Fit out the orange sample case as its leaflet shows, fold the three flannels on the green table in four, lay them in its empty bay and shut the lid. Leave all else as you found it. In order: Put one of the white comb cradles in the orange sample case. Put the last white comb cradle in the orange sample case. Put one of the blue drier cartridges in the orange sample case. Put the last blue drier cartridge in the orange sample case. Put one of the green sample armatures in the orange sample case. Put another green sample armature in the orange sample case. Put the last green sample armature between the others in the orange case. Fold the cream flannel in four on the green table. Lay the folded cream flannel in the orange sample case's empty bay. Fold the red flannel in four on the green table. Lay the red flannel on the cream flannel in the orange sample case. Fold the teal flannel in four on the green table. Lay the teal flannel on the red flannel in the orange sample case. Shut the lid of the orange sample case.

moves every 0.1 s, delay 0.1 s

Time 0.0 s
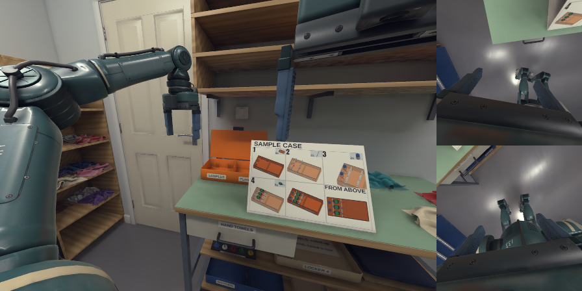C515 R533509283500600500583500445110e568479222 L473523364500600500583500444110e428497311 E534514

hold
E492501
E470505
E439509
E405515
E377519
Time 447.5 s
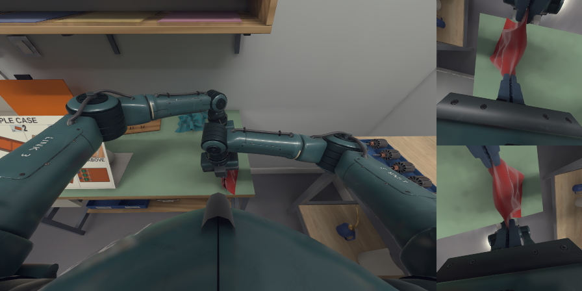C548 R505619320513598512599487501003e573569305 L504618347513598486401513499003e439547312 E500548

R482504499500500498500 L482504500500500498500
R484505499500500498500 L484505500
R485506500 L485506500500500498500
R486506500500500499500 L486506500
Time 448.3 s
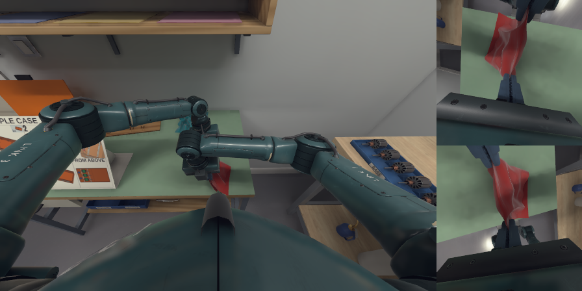C548 R491624320518598513598481501003e556570306 L491623347519597486402519499003e424551309 E500548

R486510499 L486510500
R486511500500500499500 L486512500500500499500
R487511500 L487512500e492503497
R487512500 L487512500
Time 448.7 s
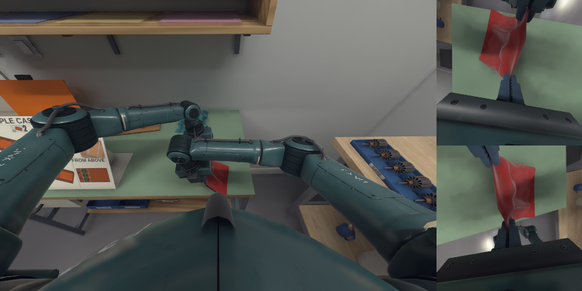C548 R486628320520597512598480501003e549572305 L485628347520597486402520500002e420553308 E500548

R487512500 L487511500
R486513500 L486513500
R486513500 L485514500
R486514499500500501500 L485515500500500501500
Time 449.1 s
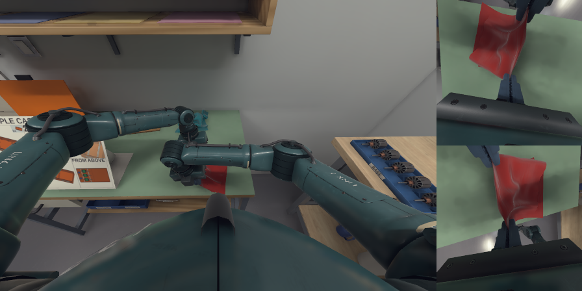C548 R481633320520597512598480501003e545573303 L480632347520597486402520500003e418554306 E500548

R486514499 L486515500
R487513500500500502500 L488513500500500502500
R489510500500500504500 L489511500500500503500
R490509500500500504500 L490509500500500504500
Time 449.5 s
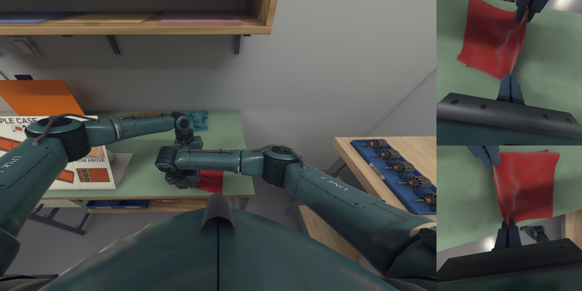C548 R475639319517598512599483501003e539576300 L474638347518597486402518500003e416557305 E500548

R491508500500500504500 L491508500500500504500
R491507500500500504500 L492506500500500505500
R493504500500500505500 L493504500500500505500
R494503500500500505500e504500501 L494503501500500505500
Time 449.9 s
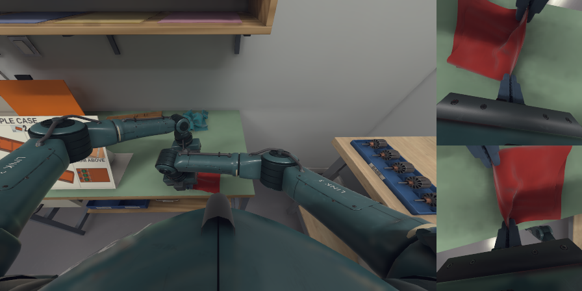C548 R471642319512599512599488501003e538577299 L471641347512598486401512500003e416558305 E500548

R495503500500500505500 L494503500500500505500
R495503500500500505500 L495503500500500504500
R495503499500500504500 L496502500500500504500
R495502500500500504500 L496502500500500504500
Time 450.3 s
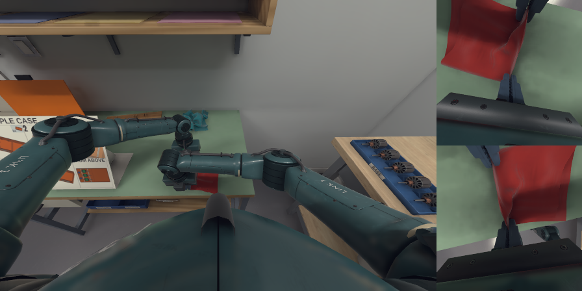C548 R469643320505599512600495501003e539578300 L469642347506599486400506500003e417557306 E500548

R496502500500500504500 L496501500500500504500e503495502
R498501500 L496501500
hold
hold
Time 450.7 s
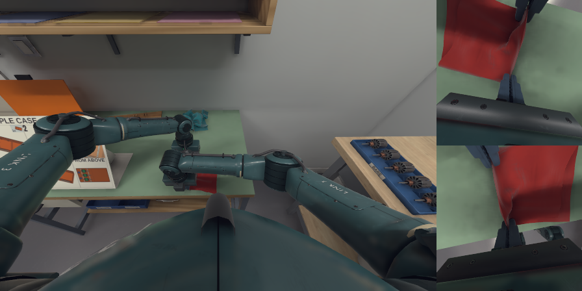C548 R468643319501599512600499501003e540578299 L467642347502599486400502500003e419556306 E500548

hold
R499500500500500500510 L500500500500500500506
R499499500499500501511 L500499500500500501512
hold
R501499500500500501508 L501498501500500501508
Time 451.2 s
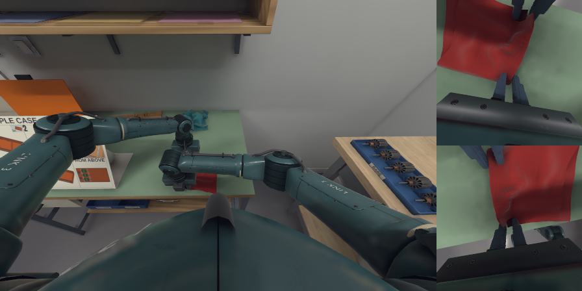C548 R468642319501599512600499501014e541578299 L467642347501599486400501500015e419556307 E500548

R500498500 L501498500
R500497500500500501505 L500497500500499501505
R501491499 L499492501501497501500
R502486498499500500506 L498486502501496500506
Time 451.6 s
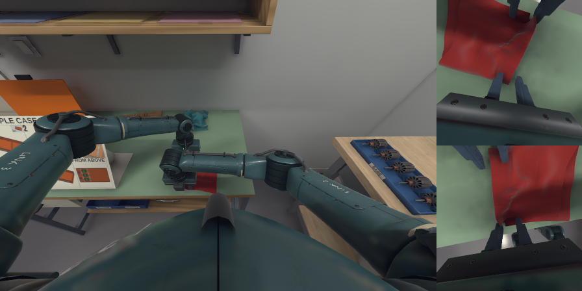C548 R468641319499599512600500501027e541578299 L467641347500599486400500498027e419555307 E500548

R502482497 L497483502501495500500
R503483497499500500500 L496484502501493500500
R507488499499500500500 L495488502501489500500
R511494501498500500500 L494492501501486500500
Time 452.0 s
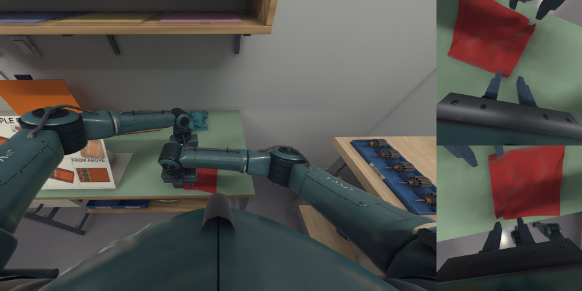C548 R470634318499599511600501501033e544576301 L466634348501599488401500487033e415552306 E500548

R513498501 L493495500501484500500
R514499501498500500503 L493495500501483500503e492493498
R514499501 L492495500501483501500e491493497
R514498501498500500500 L493495500501483501500e492496497
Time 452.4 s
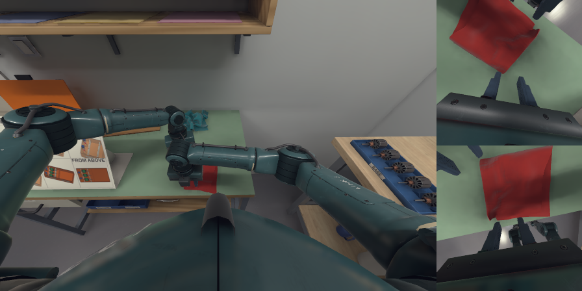C548 R475633319499600508600501501036e549577302 L463632348504599490407500464036e411549305 E500548

R514498501 L493496499501483501500e491498496
R513498501499500499500 L493495500501483500500e491497496
R514499501498500499500 L492496500501484500500e491497496
R513499501498500500503 L492496499501483500500e489495495
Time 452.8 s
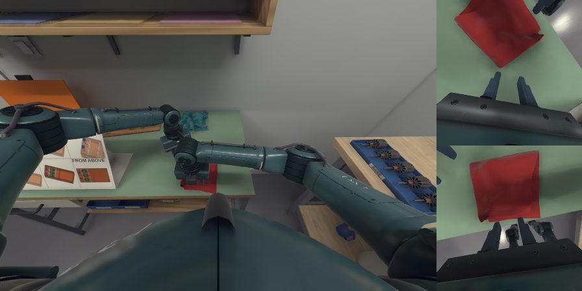C548 R481633319500600506600500501036e555577303 L460630348505600492418500442036e407549303 E500548

R512501502e513499502 L494497497501482501500
R509503502499500501500 L495498495501482501500
R508504502498500501500 L495499495501481501500
R508504501498500502500 L495501494501480501500
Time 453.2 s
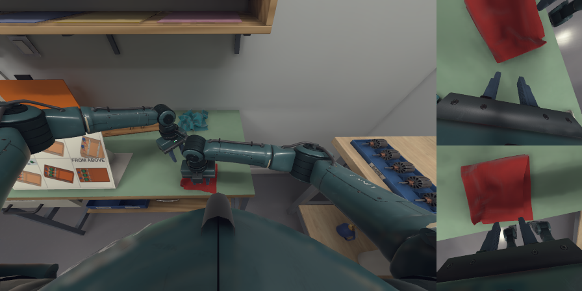C548 R485633320499600504600501501039e559576303 L457629346506600495437500423036e403547301 E500548

R509504502499500502500 L496501494501481501500
R509504502499500502500 L495500494500481501500
R508505502498500501500 L495500495500481501500
R508505502498500501500 L495500495501481500500
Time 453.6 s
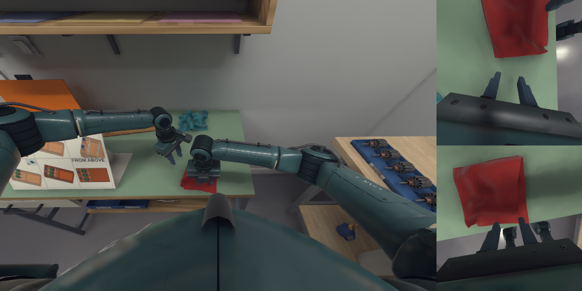C548 R489635321496600502600504501039e563577302 L456629344505600497460499408036e400546299 E500548

R509505503498500501500 L495500494501481500500
R508504502 L495500494501482501500e495496497
R504502501499500501500 L497500496500489501500
L499500499
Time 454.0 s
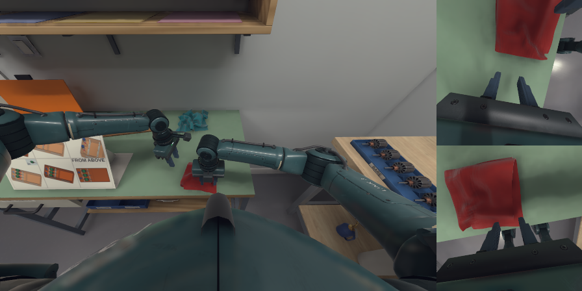C548 R492637321495600500600505501039e566578301 L454629341505600499483500401036e398546298 E500548

hold
L501500500500500500500
hold
L500500500
R500501500
R501504501
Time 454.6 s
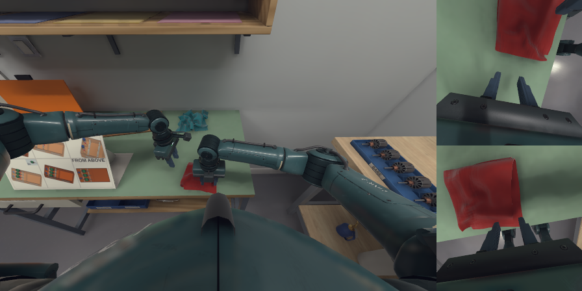C548 R492637321494600499600506501039e567578301 L454629341505600499483500401036e398546298 E500548

R502507501
R503508501501500501500
R503508501
R502509502
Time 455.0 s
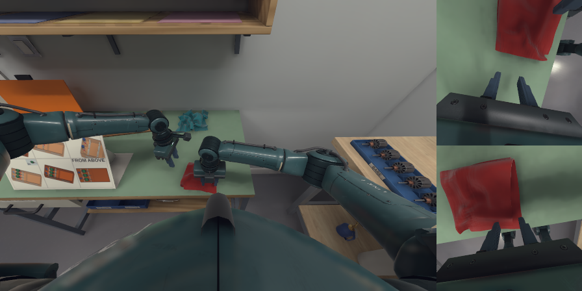C548 R493640322494600500600506501039e568579300 L454629341505600499483500401036e398546298 E500548

R502509502
R501507501
R501505500
R500504500
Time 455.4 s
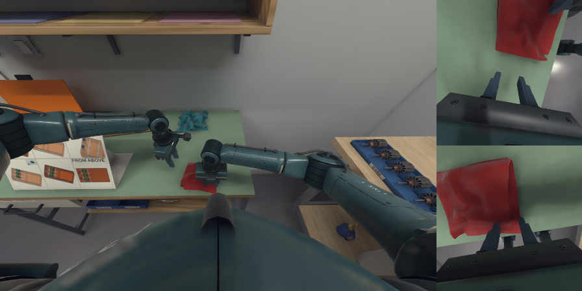C548 R493643322494600500600506501039e568580300 L454629341505600499483500401036e398546298 E500548

R500504500500500501497
hold
R501501499500500500504
R502501499
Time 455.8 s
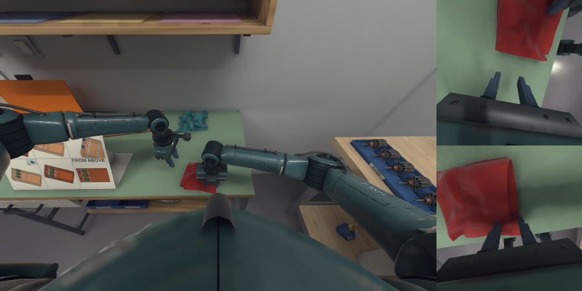C548 R493644322493600500600507501036e568581299 L454629341505600499483500401036e398546298 E500548

R502501499500500500497
R502501500
R502501500500500500497
R503501499
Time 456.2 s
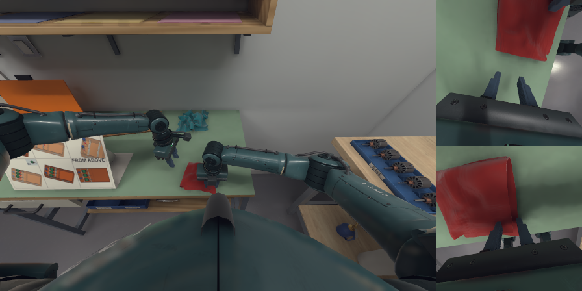C548 R494644322493600501600507501028e569581299 L454629341505600499483500401036e398546298 E500548

R502501499500500500497
R502501500
R502501500500500500497
R502501499
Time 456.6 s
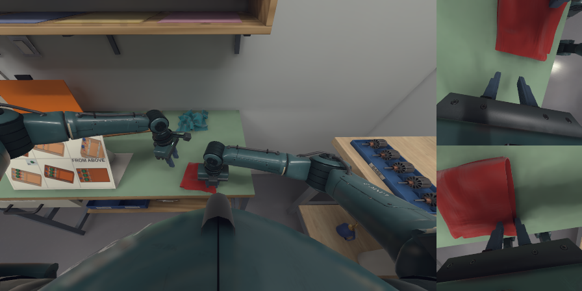C548 R495644322493600501600507501025e570581299 L454629341505600499483500401036e398546298 E500548

R502500499
R502496499
R502490499500500499503
R501486500
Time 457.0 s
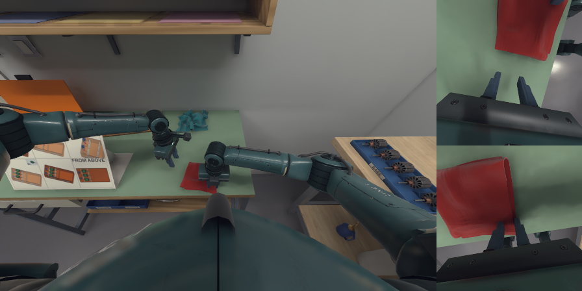C548 R496643322493600501600507501022e571581299 L454629341505600499483500401036e398546298 E500548

R500486500
R501486499
R501487499
R501491500
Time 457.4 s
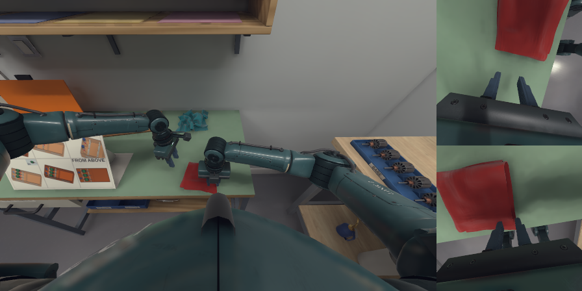C548 R496638321493600501600507501025e571579300 L454629341505600499483500401036e398546298 E500548

hold
hold
hold
R509496498500494500503 L501500499500493500503
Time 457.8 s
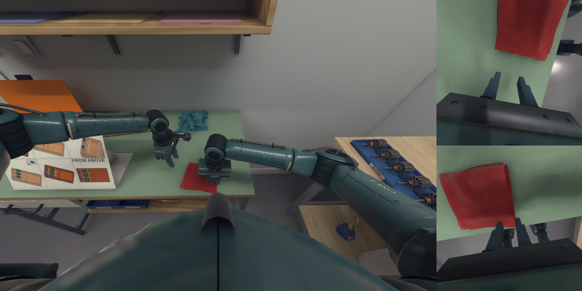C548 R496635321493600501600507501025e572578300 L454629341505600499483500401036e398546298 E500548

R519492496500488499504e519490502 L502501498500486501500
R524489496501486499500 L503501497500482501500
R524489496501486499500 L504501497500481501500
R523489496501486499500 L503501497500482501500
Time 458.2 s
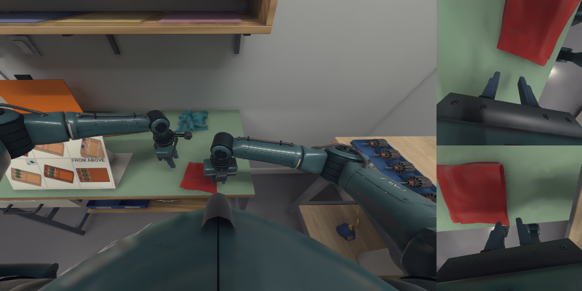C548 R502632320494600501599506514029e578575301 L454629341504600500499500400039e398546298 E500548

R524489497501486498504 L503501497500482501500
R523489496501486498500 L503501497500482502500
R524489496501486498500 L503501497500482502500e504498503
R523490496501486499500 L503501497500482501500
